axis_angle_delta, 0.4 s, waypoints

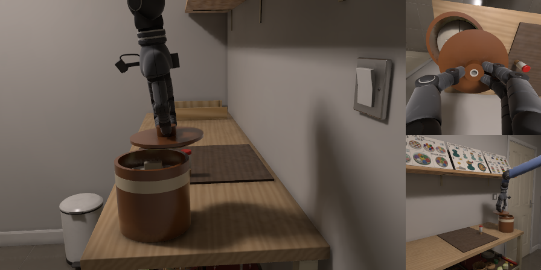R 473 -839 227, 10 -5 -99, 65 76 3, 32, tips 0 -28 176, 15 27 178, -15 26 178. Base. Camera -43 -1453 400, 70 67 -24, 69 -72 -2

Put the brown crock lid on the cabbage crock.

position: -3.9 -2.4 -1.1; rotation: -0.92 0.31 -0.24 0.7; gripper: 1.8; thumb: 0.0 3.0 -1.3; index: 0.0 -2.4 -0.9; middle: 0.0 -2.5 -0.9
base: 0.0 0.0 0.0
